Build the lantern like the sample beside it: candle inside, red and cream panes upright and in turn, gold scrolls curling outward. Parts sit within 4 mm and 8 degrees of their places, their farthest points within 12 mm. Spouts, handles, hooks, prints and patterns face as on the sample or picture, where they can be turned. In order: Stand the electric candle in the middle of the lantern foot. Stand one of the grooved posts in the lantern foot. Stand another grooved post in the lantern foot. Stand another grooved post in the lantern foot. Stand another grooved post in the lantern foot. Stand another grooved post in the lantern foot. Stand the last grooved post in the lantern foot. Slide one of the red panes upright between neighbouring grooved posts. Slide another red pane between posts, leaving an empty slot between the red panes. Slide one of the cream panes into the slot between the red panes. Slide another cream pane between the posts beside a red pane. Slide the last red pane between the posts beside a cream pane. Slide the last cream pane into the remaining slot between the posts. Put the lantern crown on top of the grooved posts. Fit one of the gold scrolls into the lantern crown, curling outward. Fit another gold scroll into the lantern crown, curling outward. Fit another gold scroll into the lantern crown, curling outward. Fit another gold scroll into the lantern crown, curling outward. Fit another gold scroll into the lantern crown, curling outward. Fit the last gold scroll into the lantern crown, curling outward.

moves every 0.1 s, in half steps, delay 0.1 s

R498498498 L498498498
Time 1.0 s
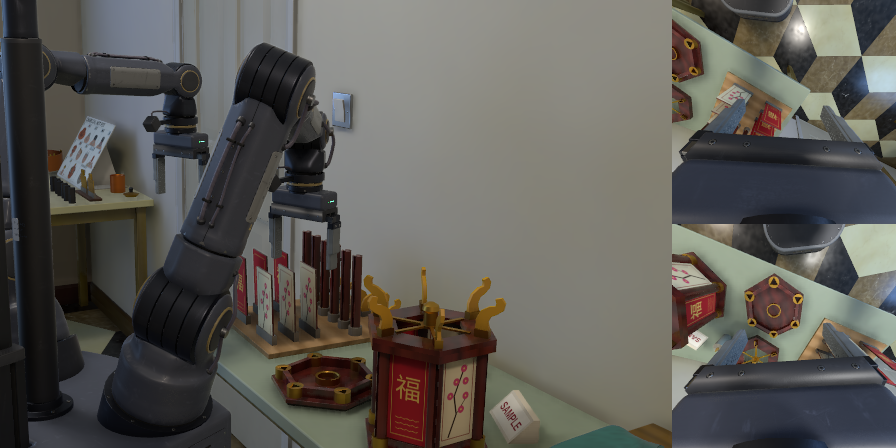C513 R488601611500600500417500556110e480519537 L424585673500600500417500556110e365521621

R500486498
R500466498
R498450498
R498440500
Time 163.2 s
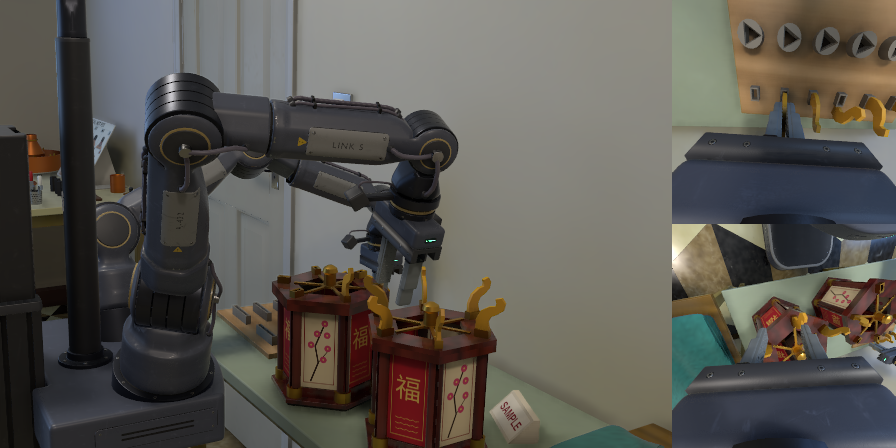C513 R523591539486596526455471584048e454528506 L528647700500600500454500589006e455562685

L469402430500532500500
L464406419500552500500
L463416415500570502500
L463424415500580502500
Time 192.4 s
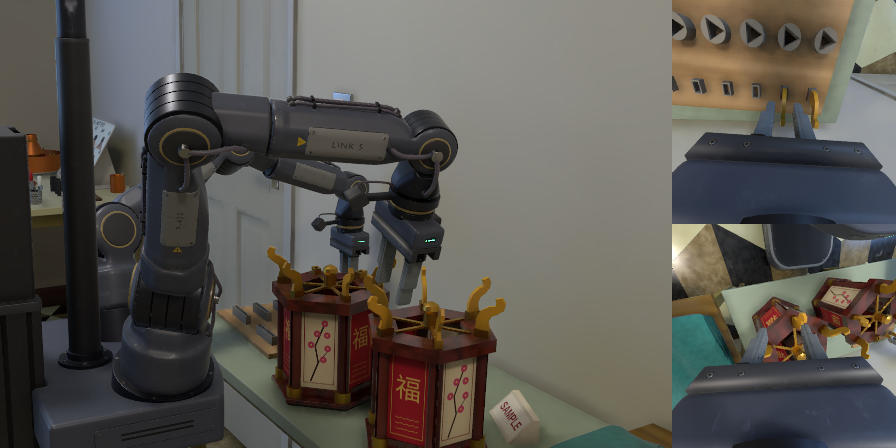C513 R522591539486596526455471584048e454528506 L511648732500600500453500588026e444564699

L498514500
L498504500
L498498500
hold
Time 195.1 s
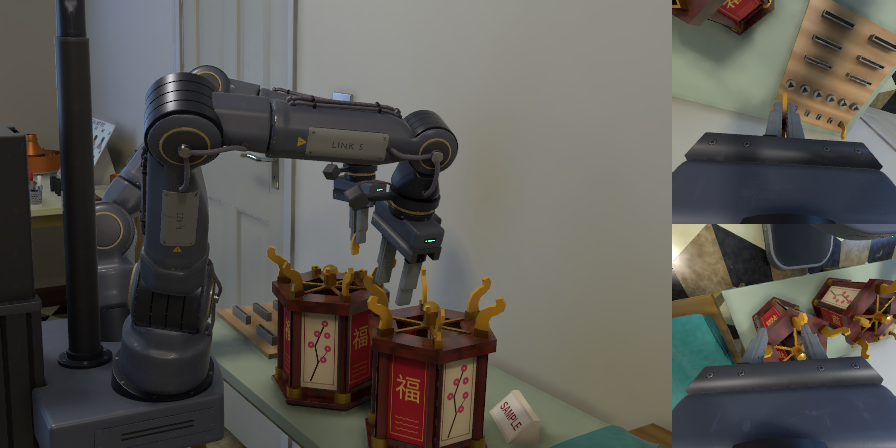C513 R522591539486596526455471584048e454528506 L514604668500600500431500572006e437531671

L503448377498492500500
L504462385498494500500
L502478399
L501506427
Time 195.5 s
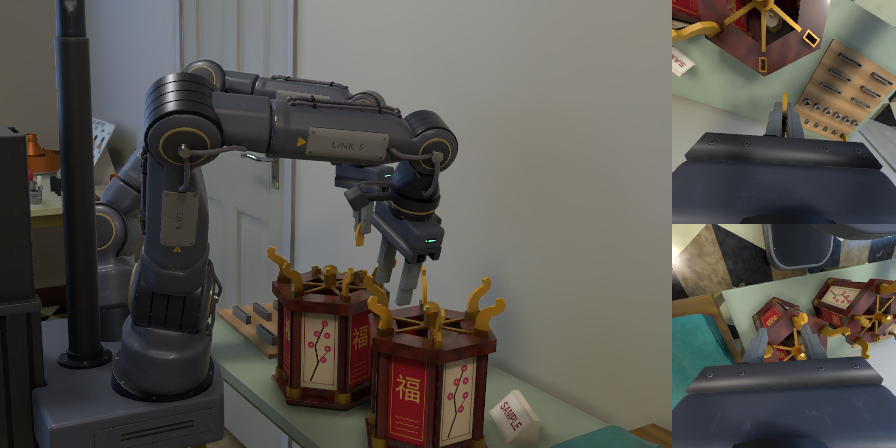C513 R522591539486596526455471584048e455528506 L515594641500600500426500567006e439529659

L499528455
L499536482
L499528496
L498516502500500500500
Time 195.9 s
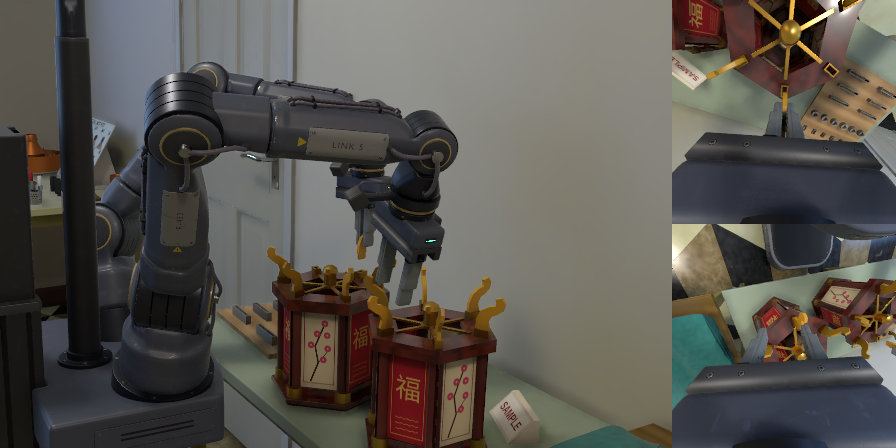C513 R523591539486596526455471584048e455528506 L516598630500600500426500567006e442529654

hold
hold
hold
L496504501
L496510501
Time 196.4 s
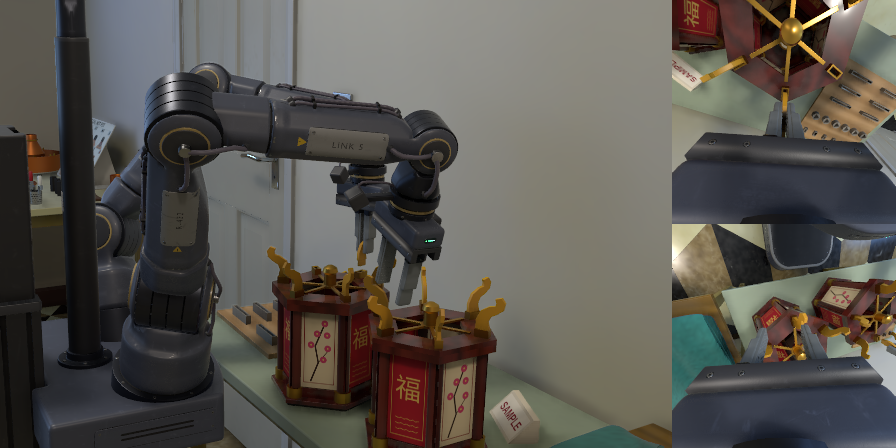C513 R522591539486596526455471584048e454528506 L516600630500600500426500567006e442530654

L497514504
L498516502
L498516502
L496516499
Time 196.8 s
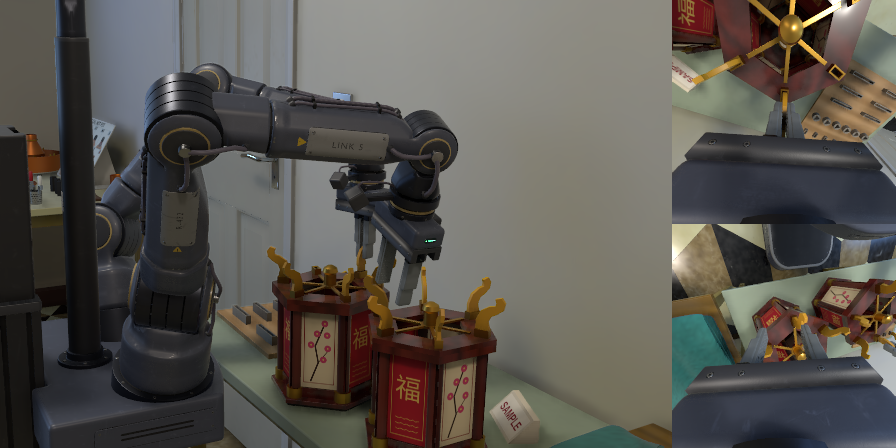C513 R523591539486596526455471584048e454528506 L516603630500600500426500567006e443530655

L496520501
L498524502
L498518502
hold
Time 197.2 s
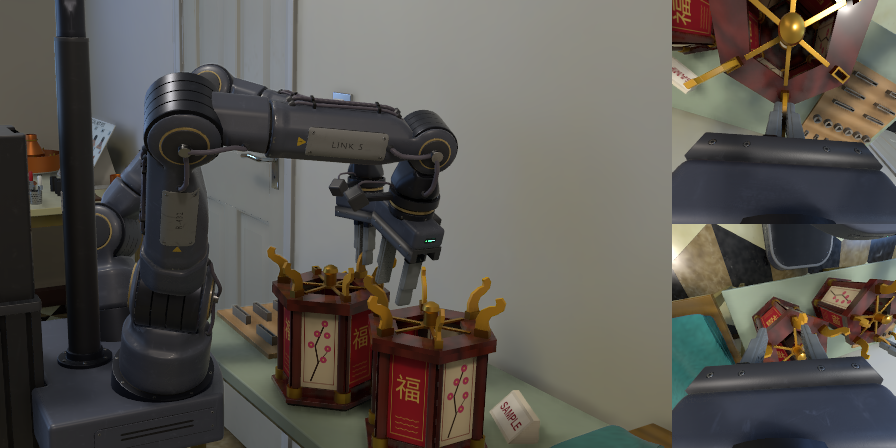C513 R522591539486596526455471584048e455528506 L516606630500600500426500567006e443530655

L496510501
L496504501
L496502501
hold
hold
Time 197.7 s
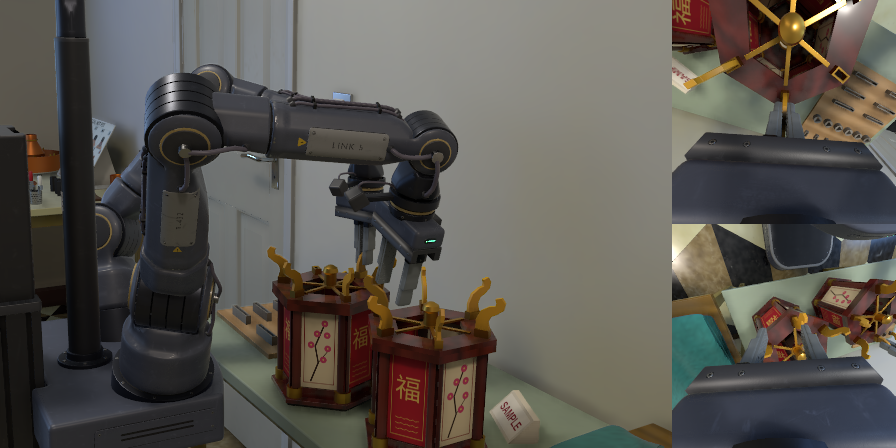C513 R523591539486596526455471584048e455528506 L516606630500600500426500567006e443530655

L498502502500500500517
hold
hold
L496502499
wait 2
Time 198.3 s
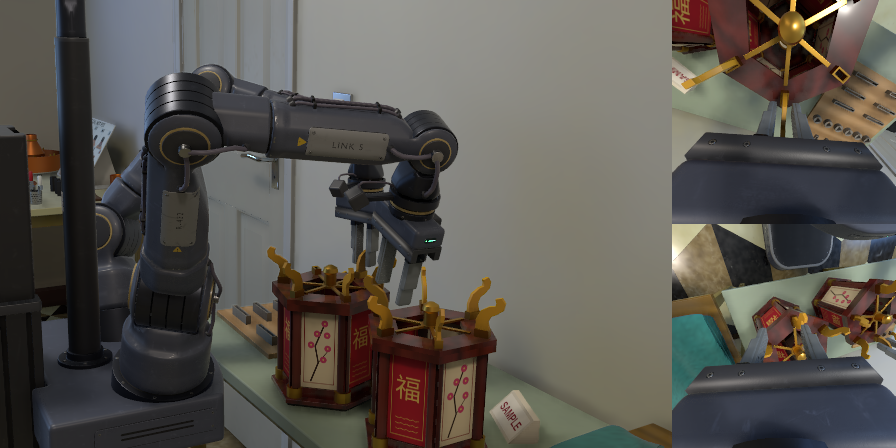C513 R523591539486596526455471584048e455528506 L516606630500600500426500567023e443531655

hold
hold
L498478502500500500503
L498454502e495498505
L497436504
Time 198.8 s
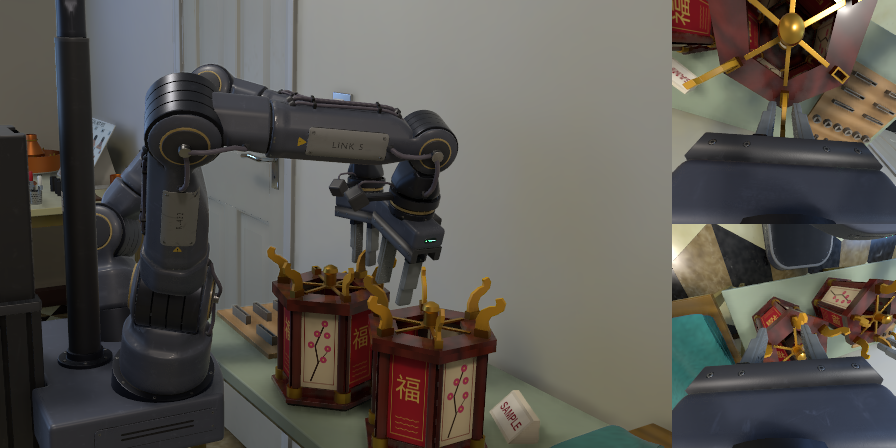C513 R523591539486596526455471584048e454528506 L516605630500600500426500567023e443530655

L496432515
L493452541
L490476573
L488500601500504500500
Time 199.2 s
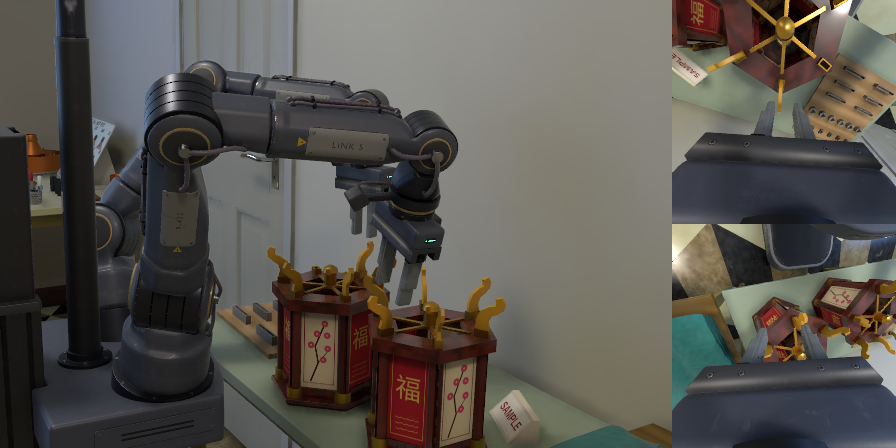C513 R522591539486596526455471584048e454528506 L515592634500600500426500567026e440529657

L487514619500506500500
L486526623500510500500
L485530621500512500500
L485532619500514500500
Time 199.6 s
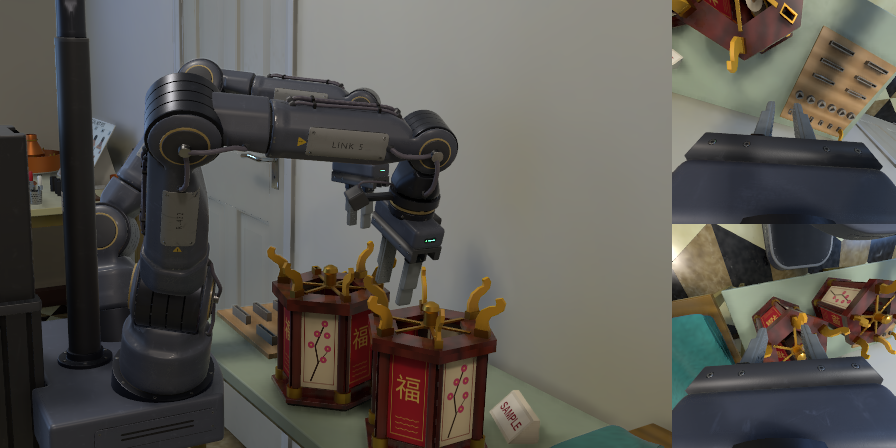C513 R522591539486596526455471584048e455528506 L513595658500600500429500570026e435529667

L487534619500516500500
L487538621500516500500
L487540619502516500500
L487540617502516498500
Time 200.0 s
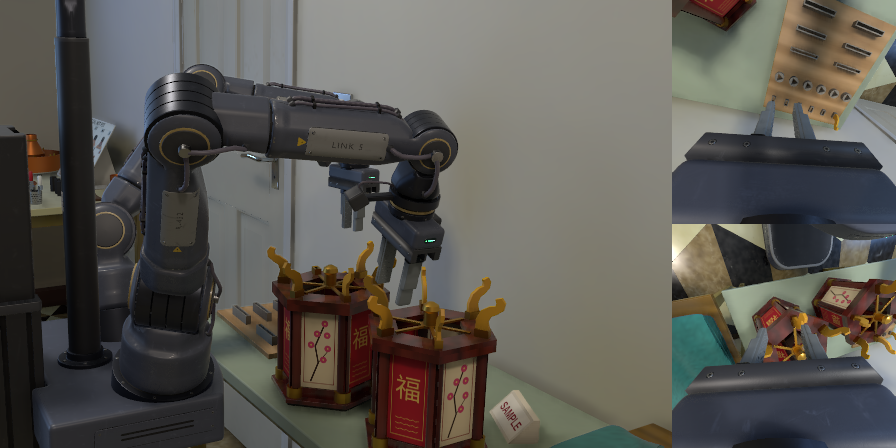C513 R522591539486596526455471584048e455528506 L511603685499600499437500578026e434532677

L486542615500516498500
L486544615500516500500
L487548617502514500500
L488552612502510498500
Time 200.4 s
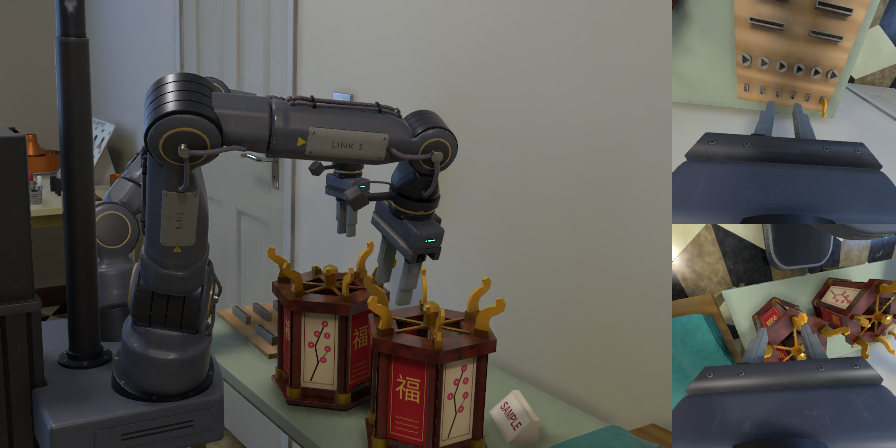C513 R522591539486596526455471584048e454528506 L508612710500600500447500585026e435540687

L487554609500508498500
L488558601
L490562586
L493562558
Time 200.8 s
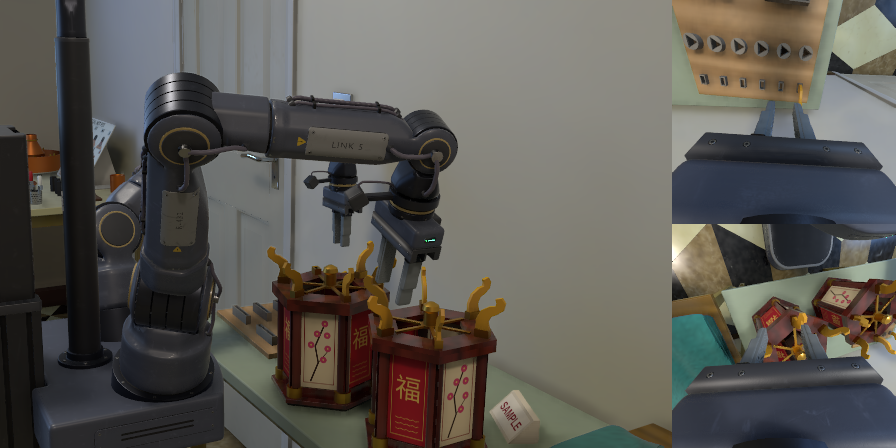C513 R522591539486596526455471584048e454528506 L506624734500600500453500588026e438552696

L495556532
L498544512
L500528502
L498514500
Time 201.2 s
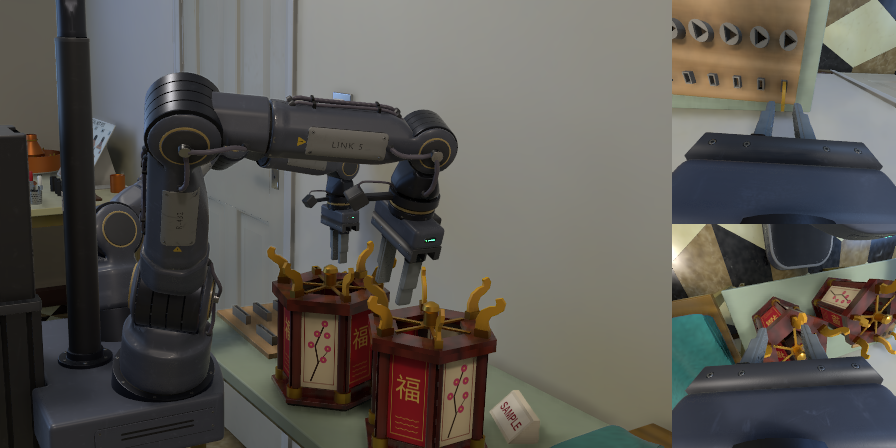C513 R522591539486596526455471584048e454528506 L505637743500600500453500588026e441561701

hold
hold
hold
L498516498500502500500e503512507
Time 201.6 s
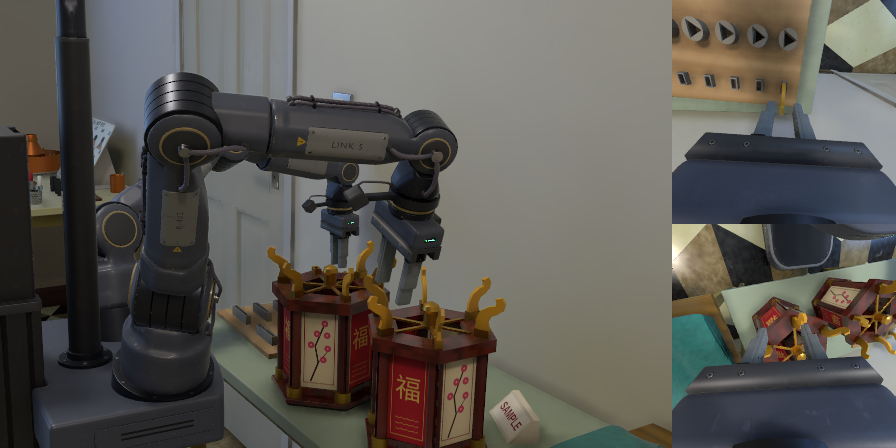C513 R522591539486596526455471584048e454528506 L505639743500600500453500588026e441562701

L500538498e503522509
L500552498e507526509
L498552498
L498542500
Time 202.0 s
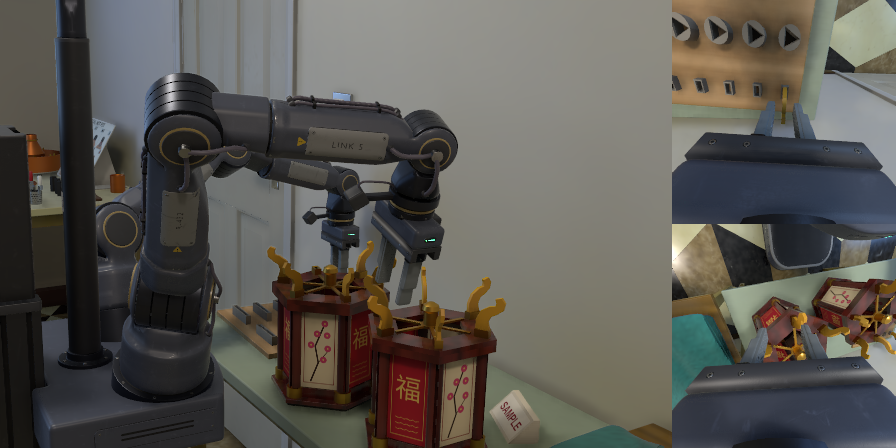C513 R522591539486596526455471584048e454528506 L506647742500600500454500589026e441565702

L498526500
L498510500
hold
hold
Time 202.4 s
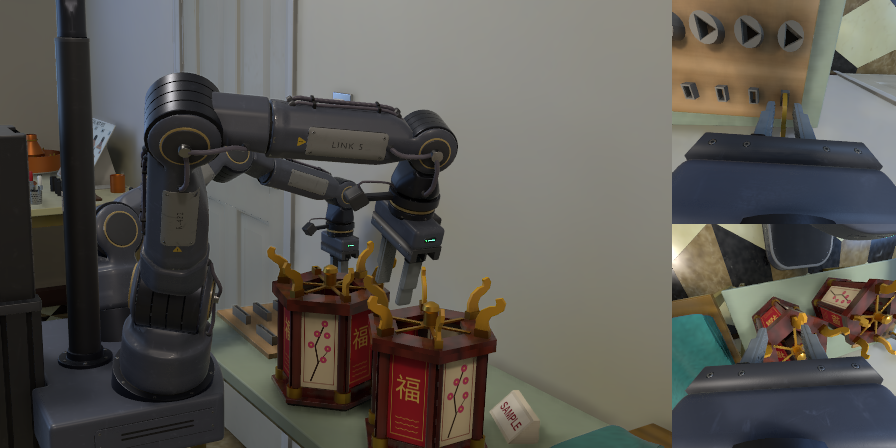C513 R522591539486596526455471584048e454528506 L505652742500600500453500588026e442568703

hold
L498498500500500500475
hold
hold
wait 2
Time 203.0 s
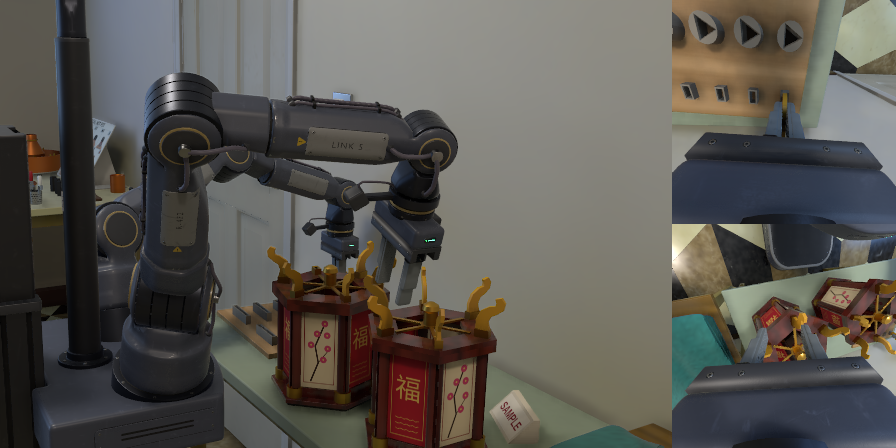C513 R522591539486596526455471584048e454528506 L505652743500600500453500588006e442568703

hold
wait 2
L498478498
L497454491
L495430465500496500500
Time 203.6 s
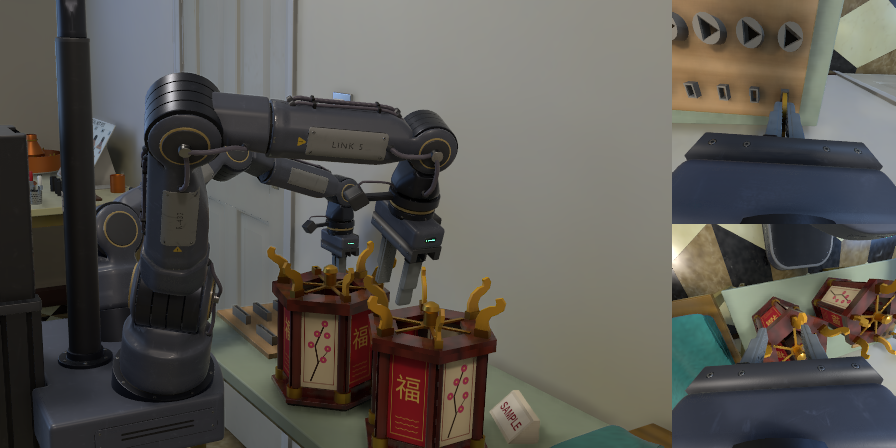C513 R522591539486596526455471584048e454528506 L505651742500600500453500588006e442567703

L490422436500492500500
L489420415500482500500
L488422399500470502500
L486430395500460502500
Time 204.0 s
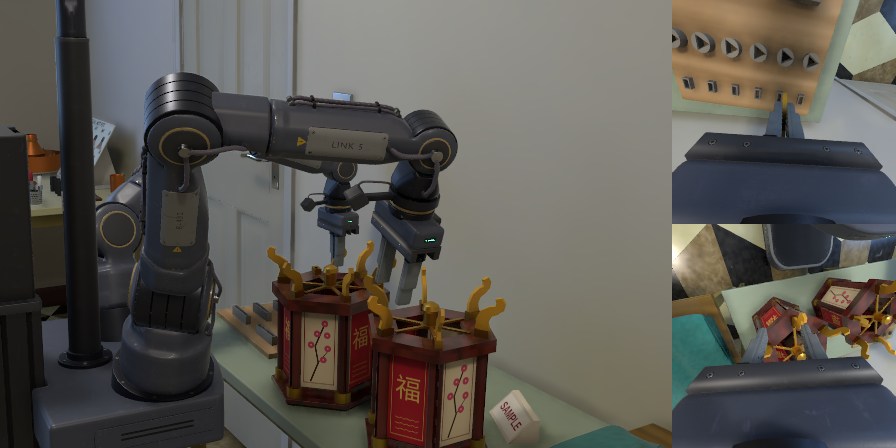C513 R522591539486596526455471584048e454528506 L504633728500600501444500583006e437551697

L485434392498450500500
L485436390498440500500
L485436388500436500500
L486438384500432500500
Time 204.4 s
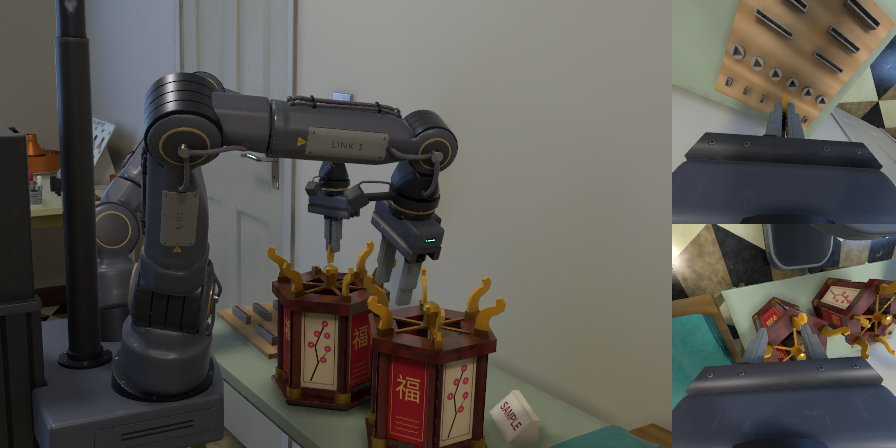C513 R522591539486596526455471584048e454528506 L501619704500600500416500555006e430536685

L485442388498432502500e473460451
L485444388498432500500e475466455
L486446386498436500500
L486448386498442500500
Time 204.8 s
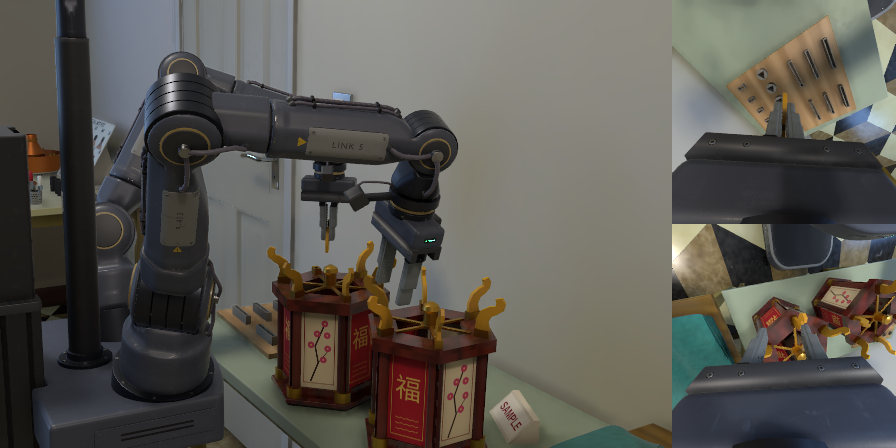C513 R522591539486596526455471584048e455528506 L498606679500600501400500508006e424525673

L484450384500450500500
L484454384500462500500
L484458384498470500500
L486470397498482502500
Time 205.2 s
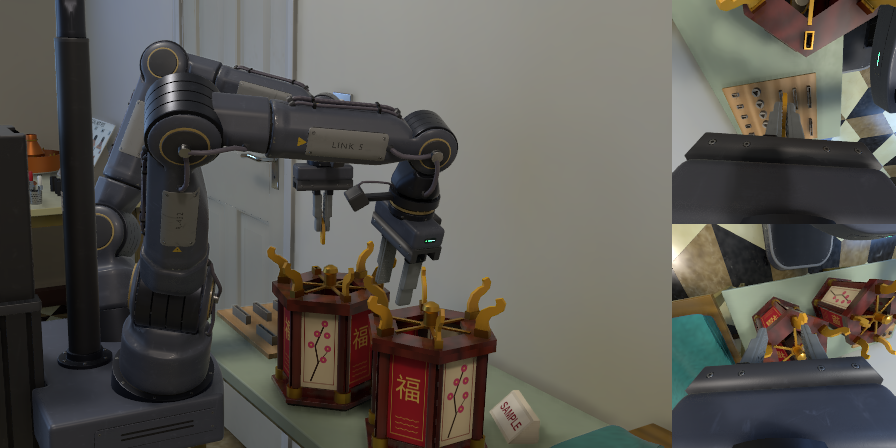C513 R522591539486596526455471584048e455528506 L495596653500600500403500474006e419520663

L488484409
L492510438
L492532462500500500500
L495534483
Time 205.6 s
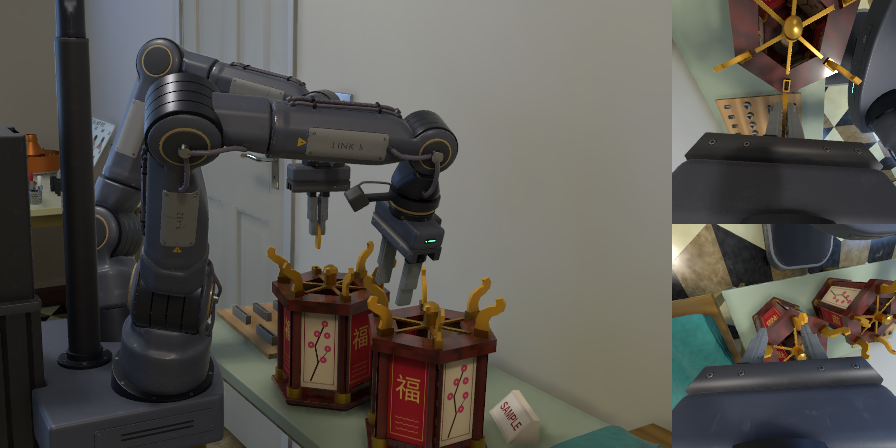C513 R523591539486596526455471584048e455528506 L493595636499600500405499469006e420519657

L497526495
L498514502
hold
hold
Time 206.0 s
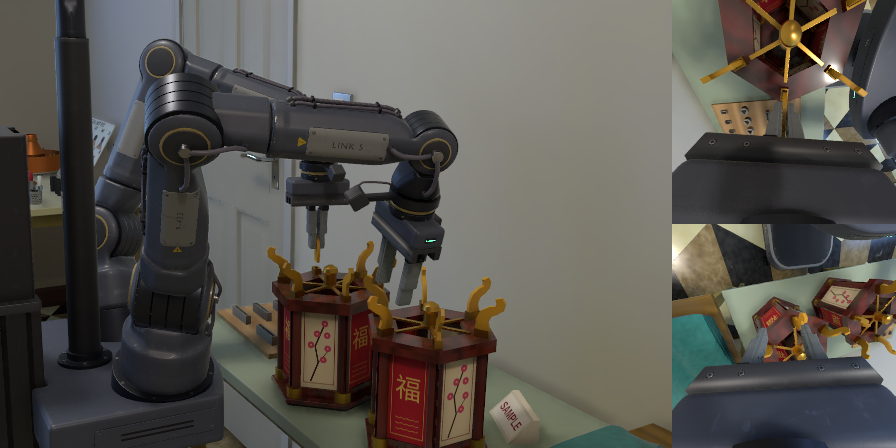C513 R523591539486596526455471584048e455528506 L493600635499600500405499469006e421519656

hold
L496506501500500498500
L495512503
L495514503
L498516502
